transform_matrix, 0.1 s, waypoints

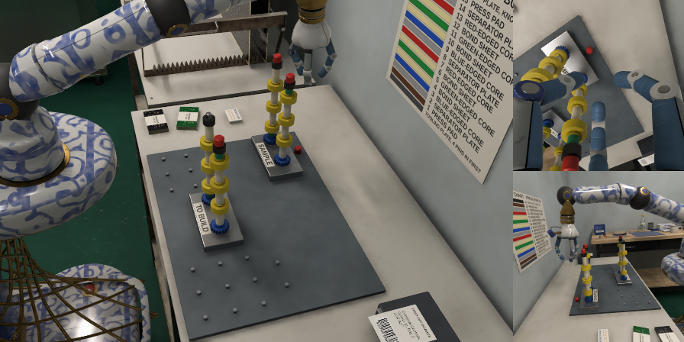R 705 124 254, 11 3 -99, 57 -82 4, 39, tips 0 -27 147, 24 14 147, -24 14 146. Base. Camera 313 -898 913, 19 72 -67, 97 -22 4
matrix: 0.818 0.565 0.105 0.705 0.566 -0.824 0.027 0.124 0.102 0.037 -0.994 0.254; gripper: 0.039; thumb: 0.000 -0.027 0.147; index: 0.024 0.014 0.147; middle: -0.024 0.014 0.146
base: 0.000 0.000 0.000

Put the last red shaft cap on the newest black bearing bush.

matrix: 0.828 0.548 0.121 0.715 0.549 -0.835 0.027 0.123 0.116 0.044 -0.992 0.220; gripper: 0.040
base: 0.000 0.001 0.000
